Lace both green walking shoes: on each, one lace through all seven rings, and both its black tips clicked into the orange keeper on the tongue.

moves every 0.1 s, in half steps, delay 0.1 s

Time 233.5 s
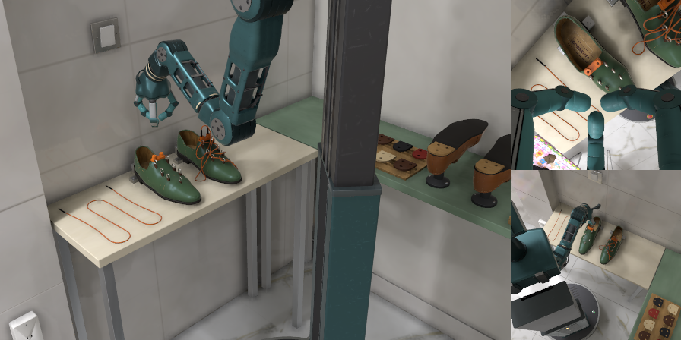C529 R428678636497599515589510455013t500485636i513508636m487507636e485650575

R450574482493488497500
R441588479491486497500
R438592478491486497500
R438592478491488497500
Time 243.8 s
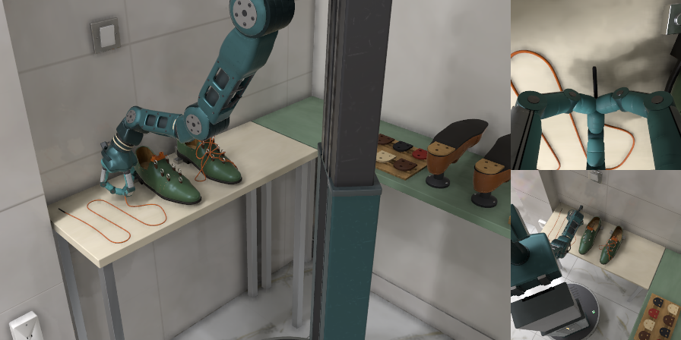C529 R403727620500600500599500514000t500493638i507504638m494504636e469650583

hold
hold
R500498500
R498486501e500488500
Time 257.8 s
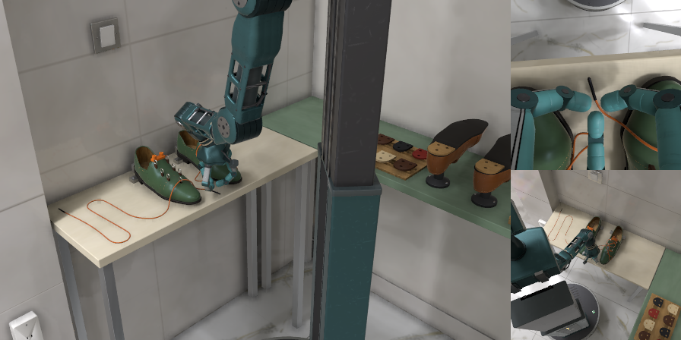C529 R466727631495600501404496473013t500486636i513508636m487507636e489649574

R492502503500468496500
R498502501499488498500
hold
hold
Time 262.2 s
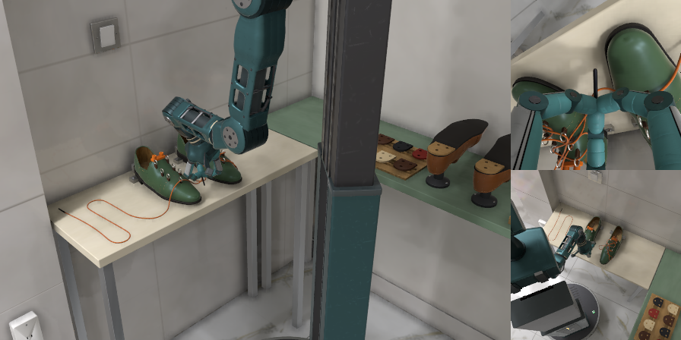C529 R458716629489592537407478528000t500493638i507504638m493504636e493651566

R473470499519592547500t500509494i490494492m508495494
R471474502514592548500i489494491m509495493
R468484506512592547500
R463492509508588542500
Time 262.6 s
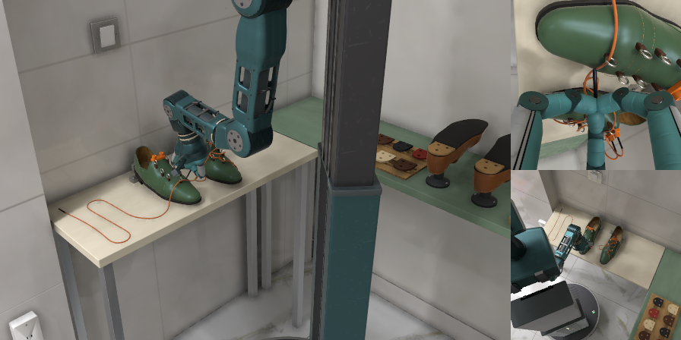C529 R452710630491583555453447571000t500494638i507504638m493504637e495652563

R466506510505568530500
R473516510502544518500
R487514509501520509500
R495504503t500507495i492495494m506496495
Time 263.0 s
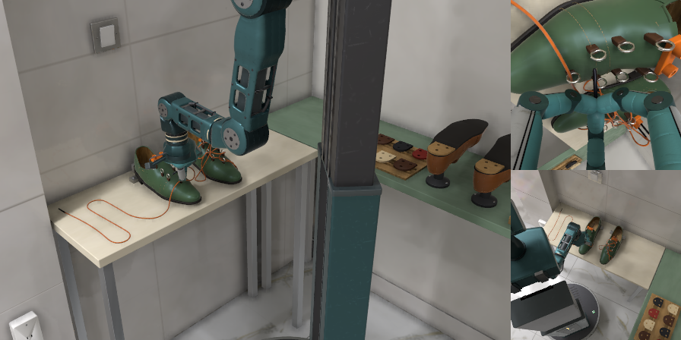C529 R446711632501580560497440580000t500494638i507504638m493504637e493651565

Rt500505496i494497495m504498497
hold
hold
hold
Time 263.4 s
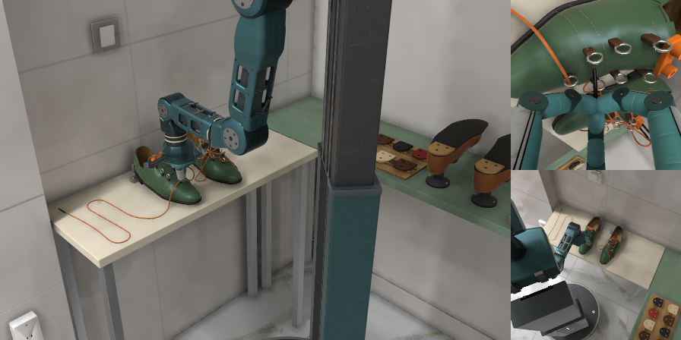C529 R446712632500580560498440580000t500493638i507504638m493504637e493651565

R496504500492504505500
R491508497487506509500
R484508494488504508500
R479508490
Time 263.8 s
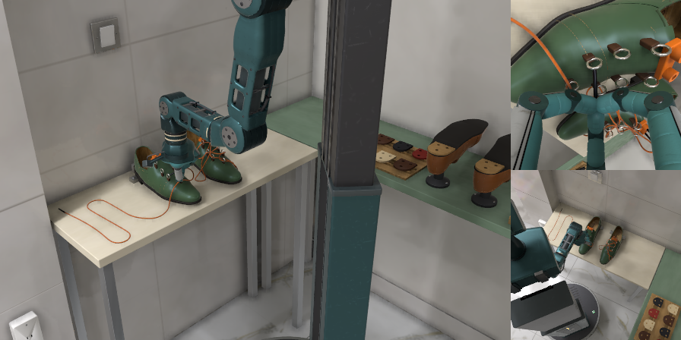C529 R444713631499583555502445583000t500493638i507504638m493504637e492651567

R475510487
R475510487
R483506492
hold
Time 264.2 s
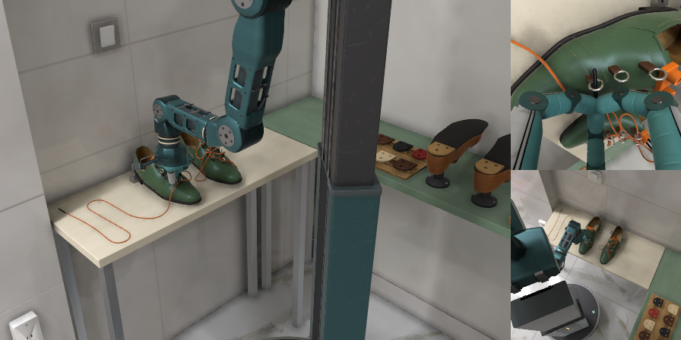C529 R440715629498584554503446584000t500493638i507504638m493504637e490651568

R498500501500500500500
hold
Ri494497496
R502498499t500502497i497498497m502499498
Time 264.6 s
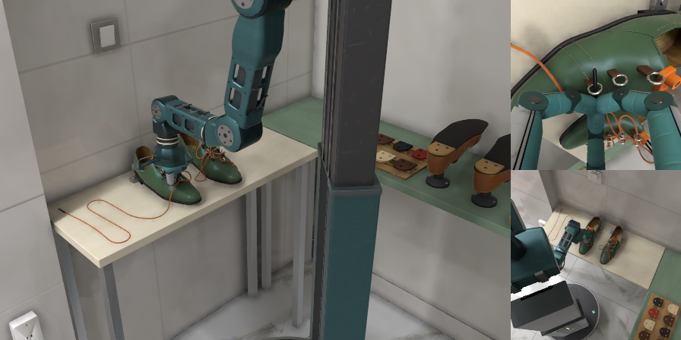C529 R439715629498584554503446584000t500493638i507504638m493504637e489651568

R503498501t500496498i502501498m497502499
Rt500492499i505503499m494503500
R502498499t500492500i506503500
R501490494t500496500i504502500
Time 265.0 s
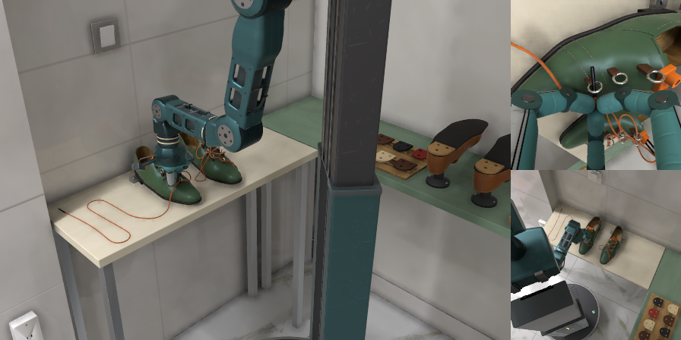C529 R439714629498584554503446584008t500488636i510506636m490506636e489651568

R501480487
R502474484
R504474483
R502484489
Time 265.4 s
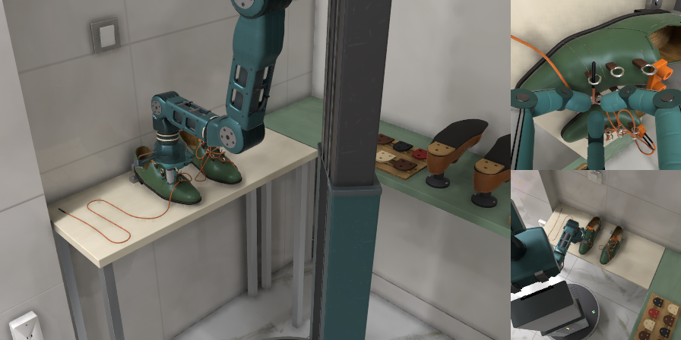C529 R440710627498584554503446584013t500485636i513507636m487507637e491651566

hold
hold
hold
hold
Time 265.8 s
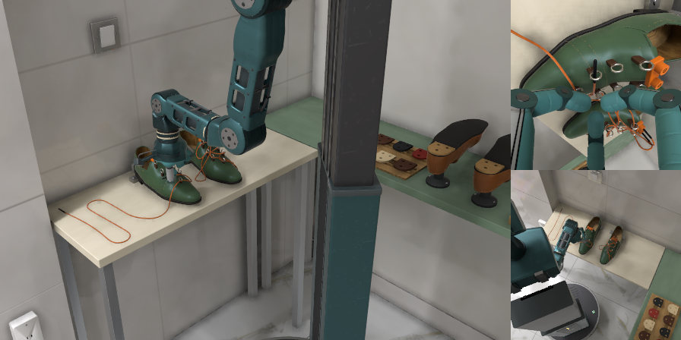C529 R440709626498584554503446584013t500485636i513507636m487507637e491651566

R500498500
Rt500499500i501501500m499501500
R496500498506510506500
R490504492515524512500
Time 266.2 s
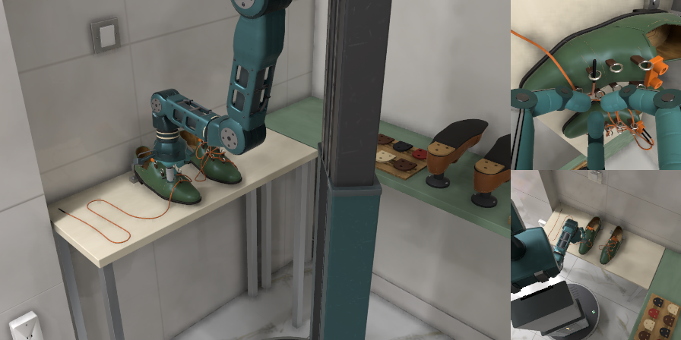C529 R440709626498584555503445584014t500485636i513508636m487508637e491651566

R482512488527546528500
R474520486537564543500
R469524485535574561500
R464524485528572573500
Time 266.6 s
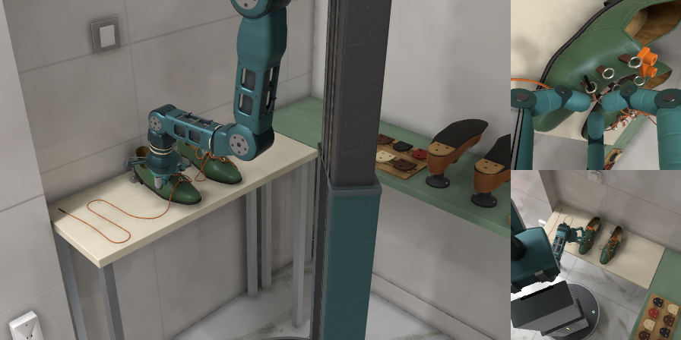C529 R436711624504571570543435563015t500484636i514508636m486508637e496652560

R468526492519558573500
R475526502511544569500
R490522511505526549500
R503516519502512522500
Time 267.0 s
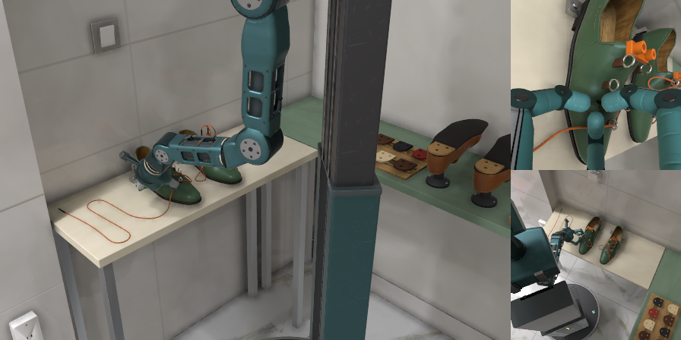C529 R430716623500564577588463530015t500484636i514508636m486508637e501653556

R508510516
Rt500501500i499500500m501499500
Rt500505500i496498500m504497500
hold
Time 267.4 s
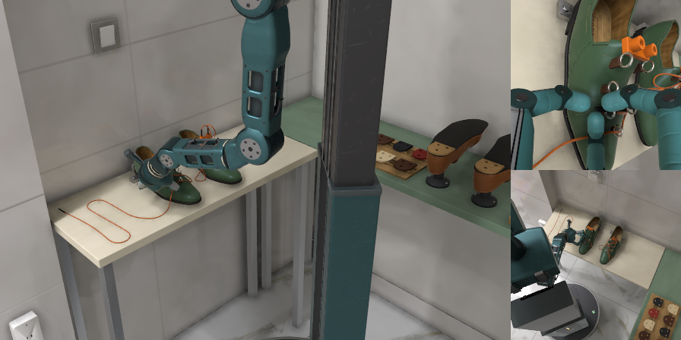C529 R431718626499563577590467528014t500485636i513508636m487508636e501653556

Rt500505500i496498500m504497500
Rt500504500i496498500m505497500
Rt500504500i496498500
Rt500505500i496497500m505497500
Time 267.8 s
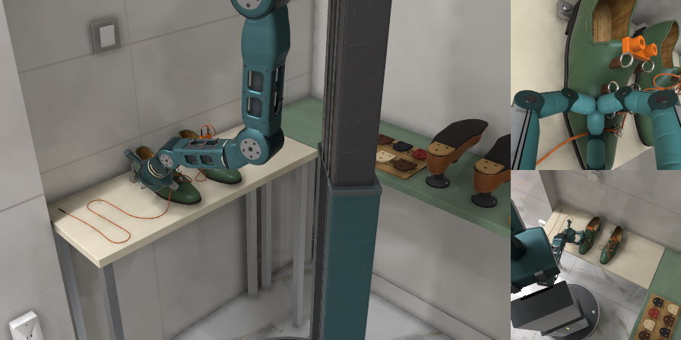C529 R431718626499563577590467528003t500491636i509505637m492505637e502653556

R493500497499498503500t500501499i497499498m503498498
R483502492498496504500t500504497i494496495m507496495
R476504489498494504500t500505497i493496495
R474504489498494504500
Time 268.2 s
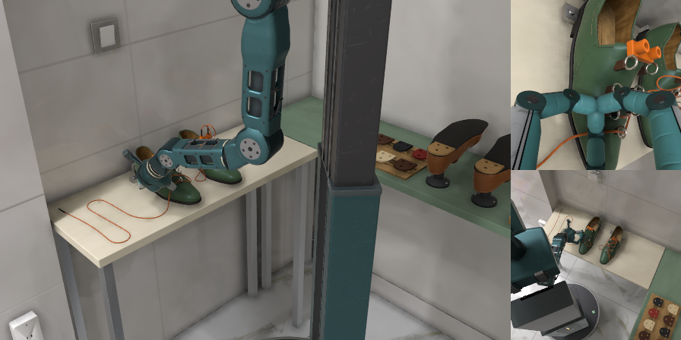C529 R429718625497564577590469530000t500493637i508505638m493504638e501653556

R480504491498496504500
hold
R499500498
hold
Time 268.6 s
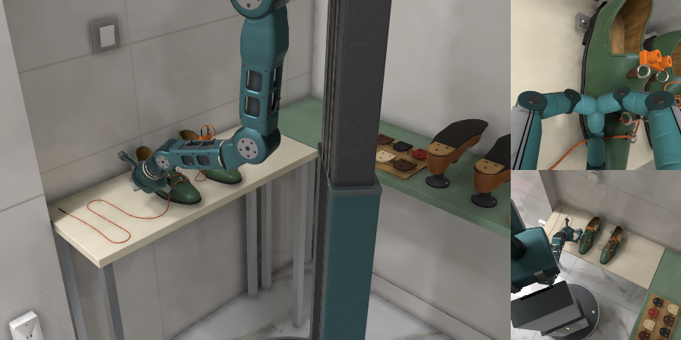C529 R425719623494565576590471532000t500493637i508505638m493504638e500653557

R500500500
R488502493499498498500
R473502484496498498500
R457504463488494496500
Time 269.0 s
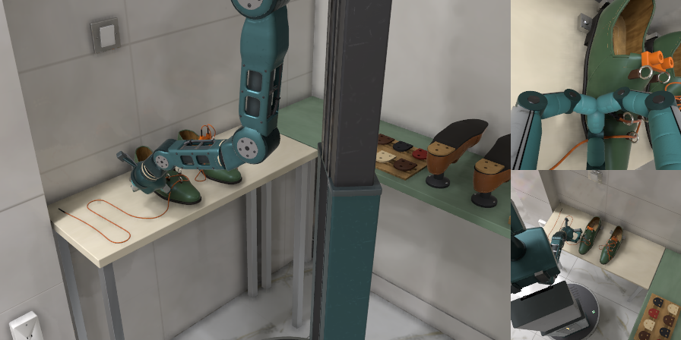C529 R424719622494565576590470533000t500493637i508505638m493504638e499653557

R447508444477486491500
R448516427469478482500
R452518419463472476500
R463522414463466472500
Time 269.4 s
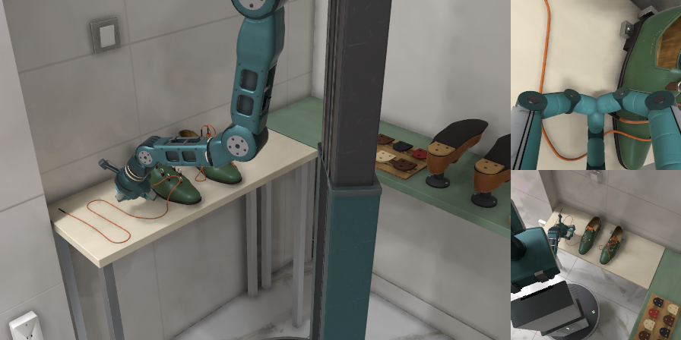C529 R414722610493577563583469547000t500493637i508505638m493504638e493652559

R469522411462464467500
R483520411463466465500
R496516412460472464500
R526510433460494471500
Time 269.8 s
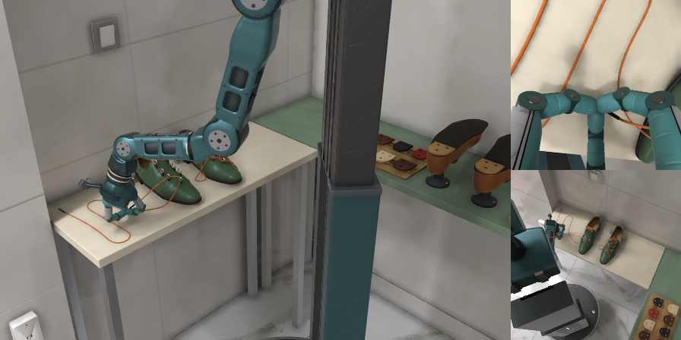C529 R409726591500591541561468573000t500493637i508505638m493504638e482650562

R557500466462520482500
R578502507470538493500
R581508533477542501500
R564518540487534501500
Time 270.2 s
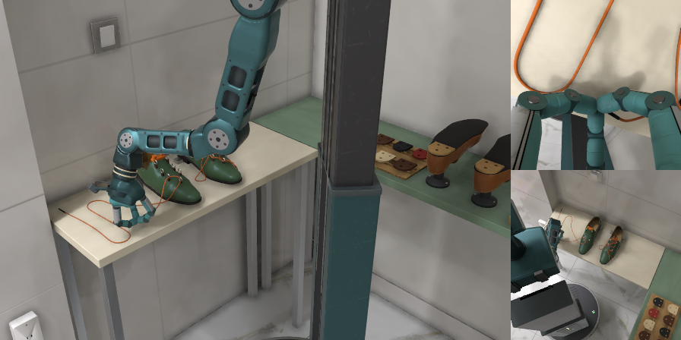C529 R421727586513598516568479570000t500493637i508505638m493504638e482650564

R537526531496518500500t500503498i494497496
R513522516500506500500t500502499i497498498m503498498
R502510506t500499500i501500500m499500500
hold
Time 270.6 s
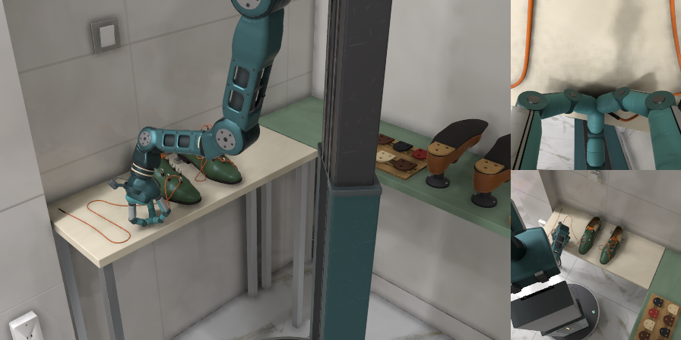C529 R428731591514598510576483562000t500493637i508505638m493504638e487651564

Rt500498500i502501500m498501500
Rt500495499i504502499m496502499
Rt500494499i504503499m495503499
hold
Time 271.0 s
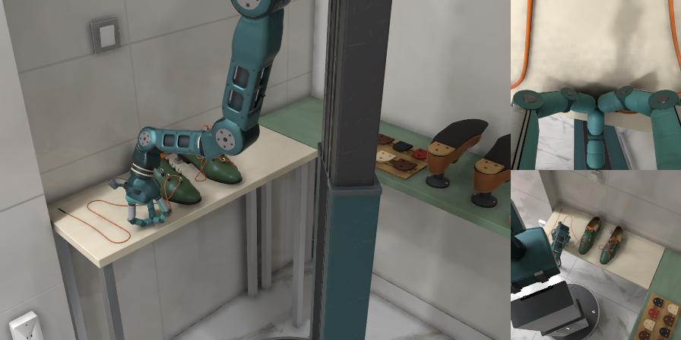C529 R428731591514598510576482562007t500489637i511506637m490506637e487651565

hold
hold
hold
Rm500500499
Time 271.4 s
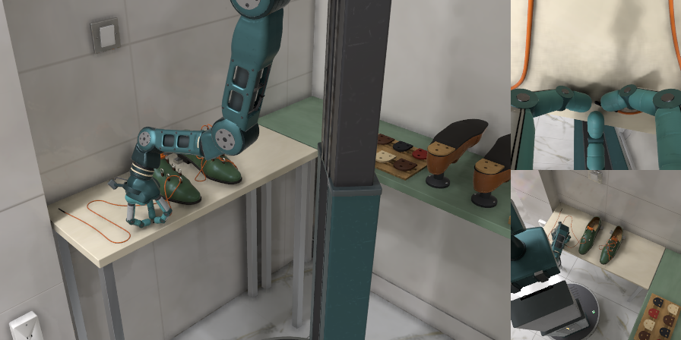C529 R428731591514598511576482562014t500486636i513508637m487508637e487651565

hold
hold
R500498500500498500500
R501486502498492501500
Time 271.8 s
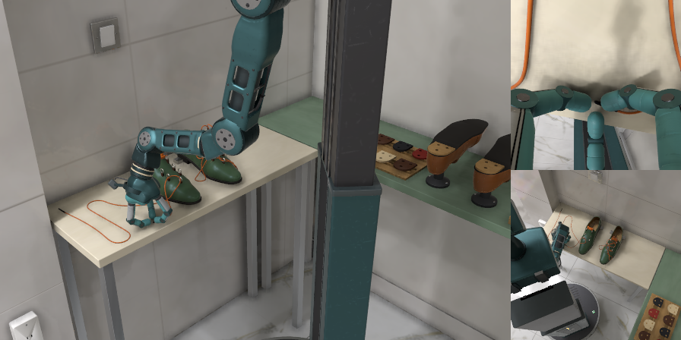C529 R428731591514598511576482563014t500486636i513508637m487508636e487651565

R505474504496478500500
R512478511488446500500
R518490517479412501500i499500499
R521496522477392505500
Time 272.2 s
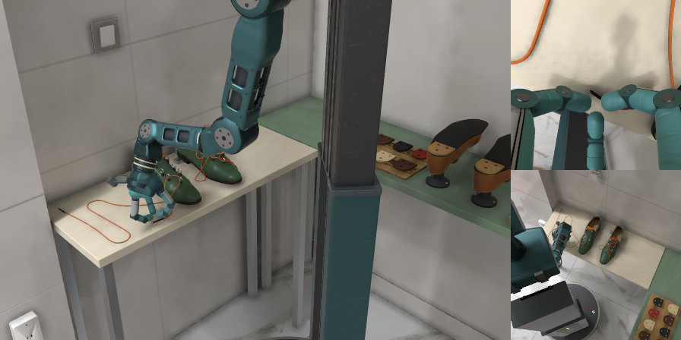C529 R430728592511599509557486581014t500486636i513508637m487508636e487651566

R520494520479392509500
R518496517485412510500
R515500512491438508500
R509502506496466505500
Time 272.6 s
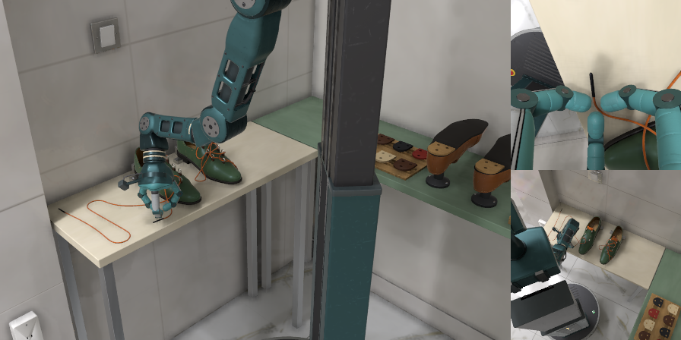C529 R433727596502600500493500600013t500485636i513507636m487508636e480648574

hold
R500500500
hold
hold
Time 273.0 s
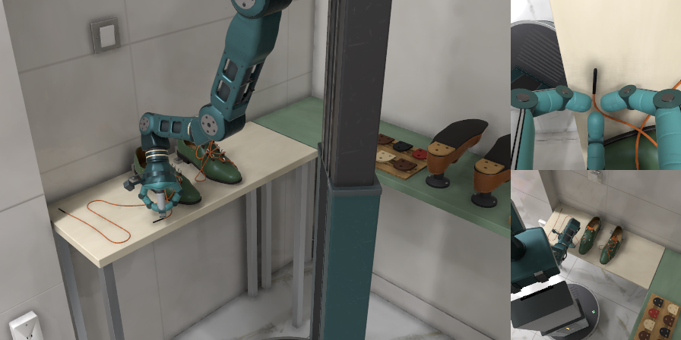C529 R434727596500600499483501599013t500485636i513507636m487508636e479647575

R502508499502506499500
R503518498502512499500
R505524497
R502524499501504502500
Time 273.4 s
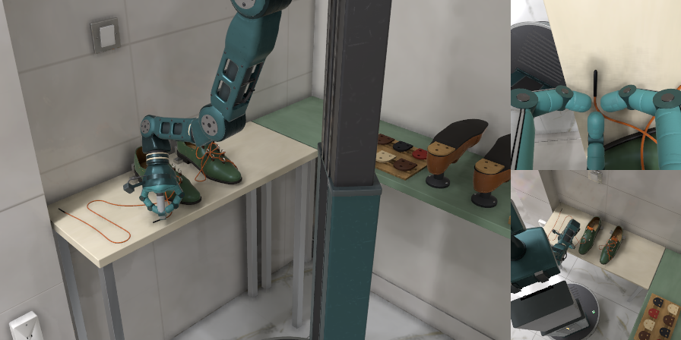C529 R434730596501600500488500599013t500486636i513507636m487508636e479647575

R500520500
R500516500
hold
R500504500
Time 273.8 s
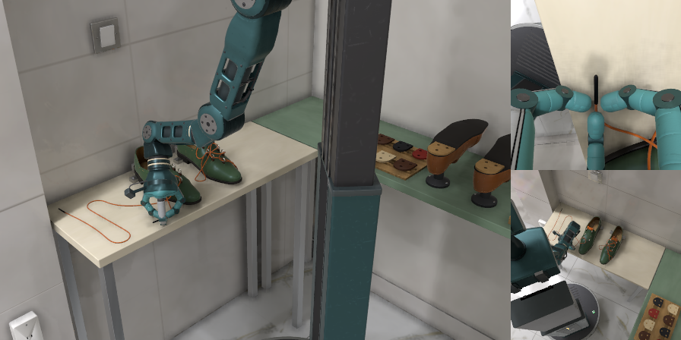C529 R435733596500600501489500599013t500486636i513507636m488507635e479647575

Rt500502500i498499500m501500502
Rt500505500i496498500m502499502
Rm502499502
Rt500504500i496498500m503498501
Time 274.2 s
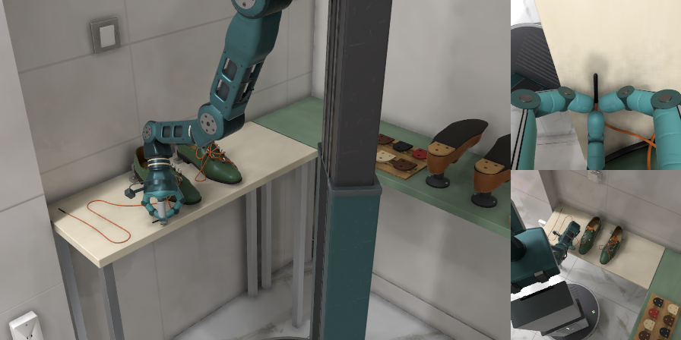C529 R435733596500600501489499599007t500489636i510506636m489506635e478647576

Rt500504500i496498500
Rt500504500i496498500m503499501
Rt500504500i496498500m502499502
Rt500503500i495497500m500500502
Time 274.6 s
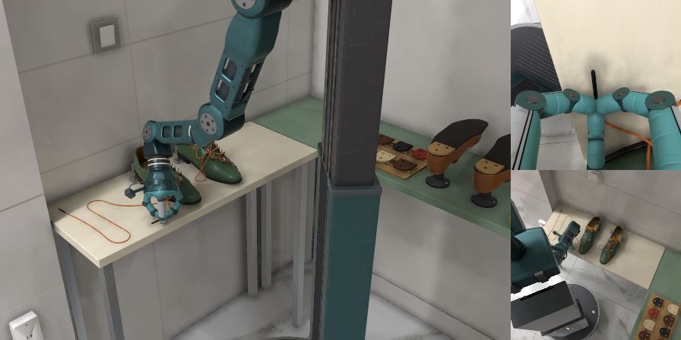C529 R435733596500600501489499599000t500492637i507504637m492505635e478647576

Rt500500499m499501501
Rt500503498i497498497m502499499
Rt500506496i493496495m505497497
Rt500508494i490494492m508495494
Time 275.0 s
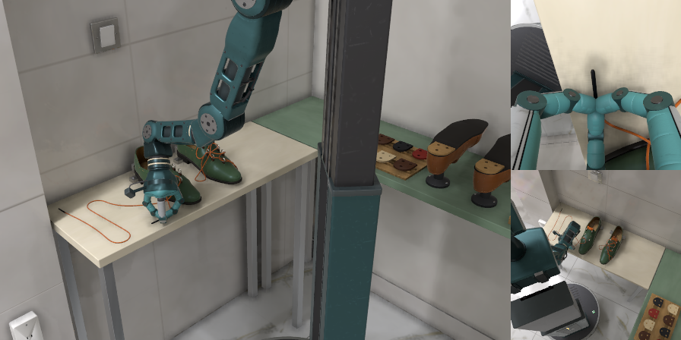C529 R435733596500600501489499599000t500492637i507504637m492505636e478647576

R501504497t500508494i490494492
R501494497m507496495
R502480499
R500470500t500507495i491495493m506497495
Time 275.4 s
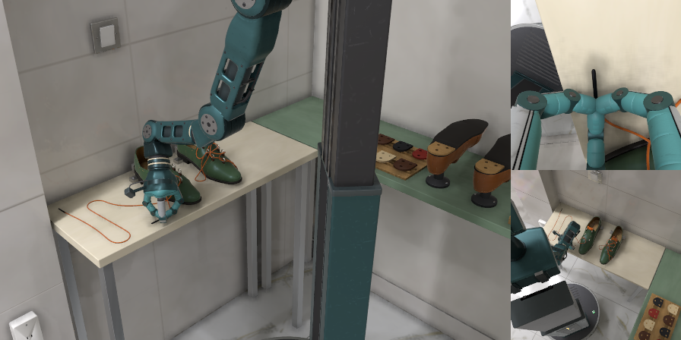C529 R435732596500600501489499599000t500493637i507504637m493504635e479647575

R500468500t500505497i494496496m504498498
R502478499
Ri494496495m504498497
Rt500506496
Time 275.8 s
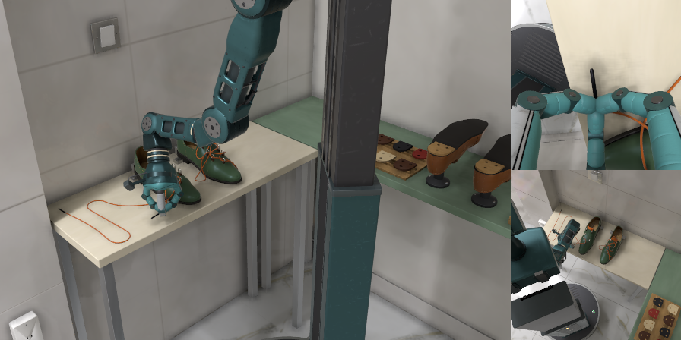C529 R435727596500600501489499599000t500493637i507504638m493504636e481648574

hold
Ri493496495
Ri493496494m505497496
hold
R499494503506494501500i492496494
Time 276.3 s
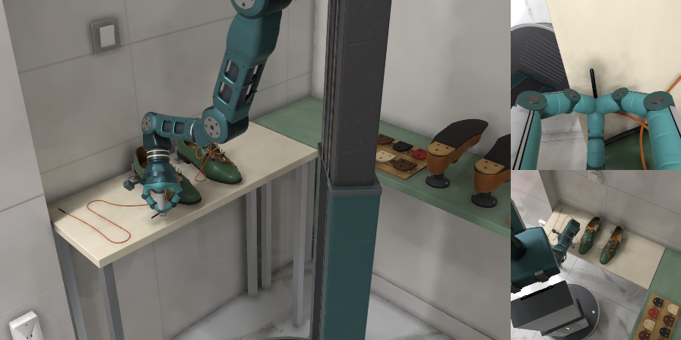C529 R435727596500600500489500599000t500493637i507504637m493504636e481648574

R498486508513484506500t500507495
R498482516526460511500
R501480523540436514500
R502480529546420513500i492495493
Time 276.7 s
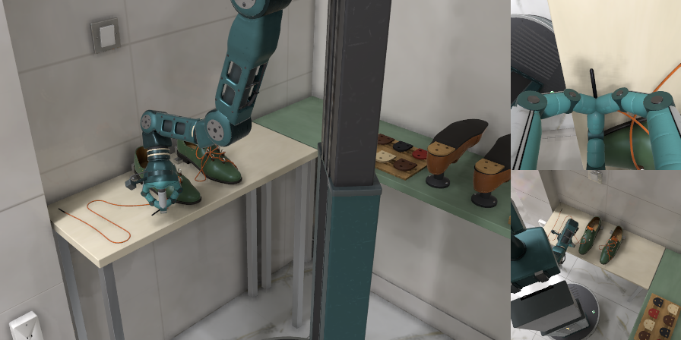C529 R434725598495599510477490597000t500493637i507504637m493504636e483649571

R503480531546414508500m506497495
R503480531544412502500i491495493
R503478531544410495500t500508495m507496495
R505478533545410492500t500508494i490494492m507496494
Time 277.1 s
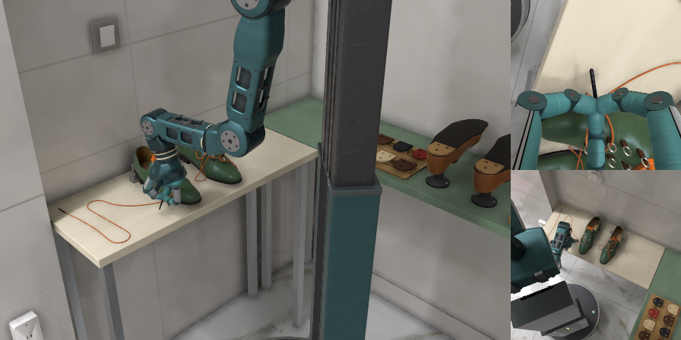C529 R434720605476592532430461560000t500493637i507504637m493504636e491652563

R503476534544412491500
R502476532545412488500
R502476532545414485500
R500476533547414484500
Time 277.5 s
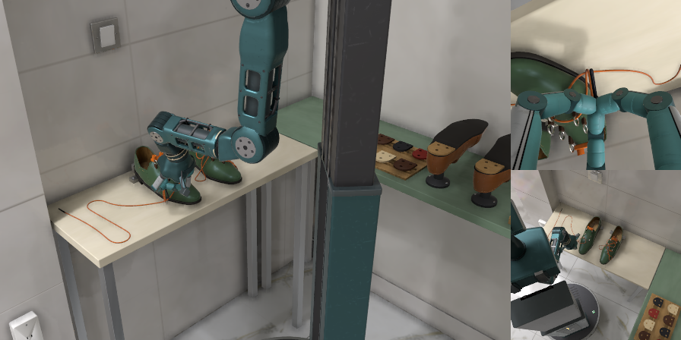C529 R434715612458583538410457494000t500493637i507504637m493504636e500653557

R498476537549416483500
R494478539550416482500
R493480540550418482500
R488482544550420485500
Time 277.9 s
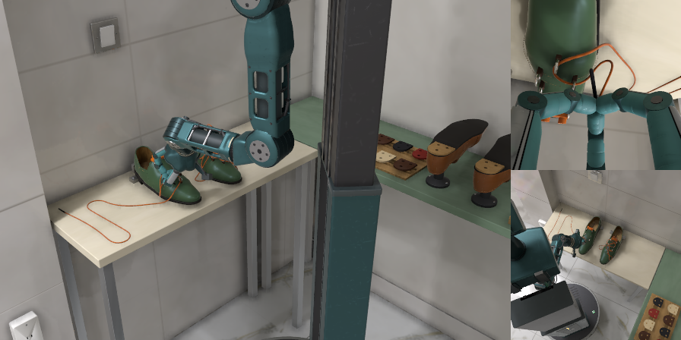C529 R433710619445576535429480432000t500493637i507504637m493504636e508652553

R484488549550424485500
R483496544542440487500
R484504534528462492500
R490506521514482496500
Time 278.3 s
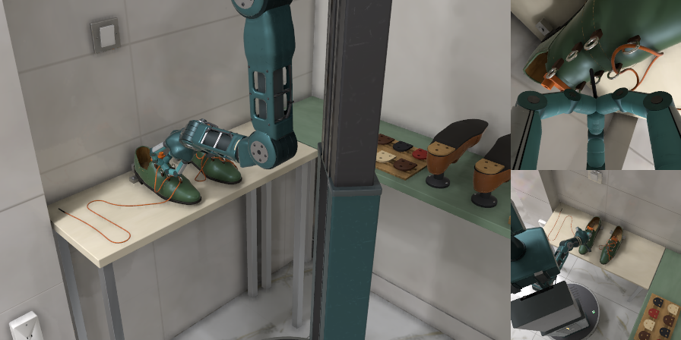C529 R430707628437573528473514405000t500493637i507504637m493504636e508652551

R495504510
hold
hold
hold
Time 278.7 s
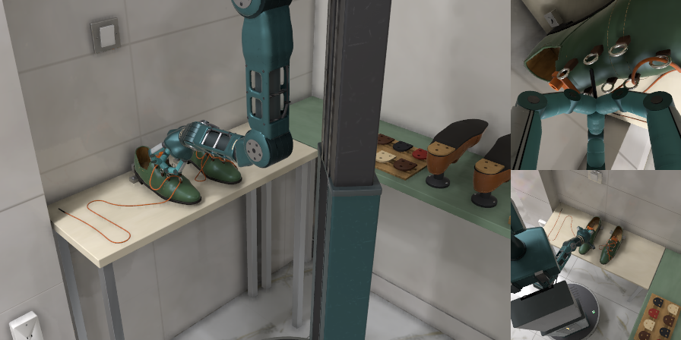C529 R429708631437572528482521404000t500493637i507504637m493504636e506652552

hold
R505504504500498500500
R513508508
R516512514
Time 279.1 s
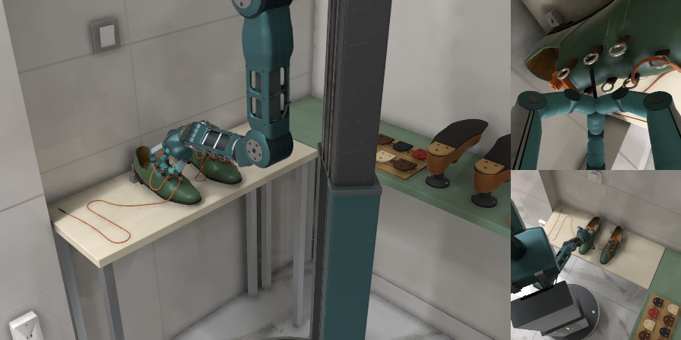C529 R429708631436572527482521404000t500493637i507504637m493504636e506652552

R517512515
R518512517
R518512517
R510506512
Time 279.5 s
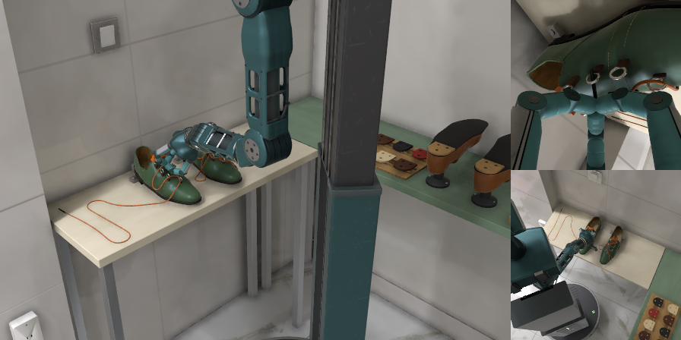C529 R433711634436572527482521404000t500493637i507504637m493504636e505652552

hold
R500500500
hold
hold
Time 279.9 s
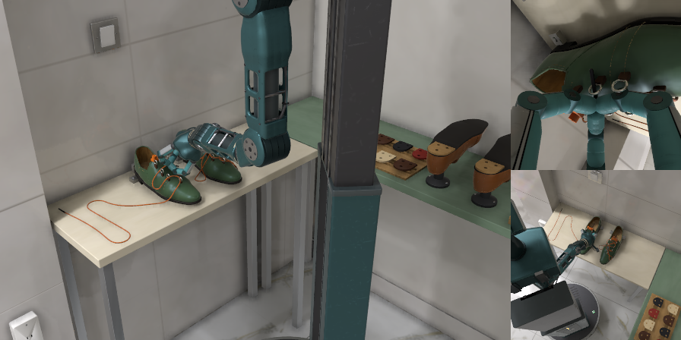C529 R434712636436572527482521404000t500493637i507504637m493504636e505653553

R499500498
Rt500506495i492496493m506497495
R499498498t500500497i499499496m500500498
Rt500494499i505503499m495503501
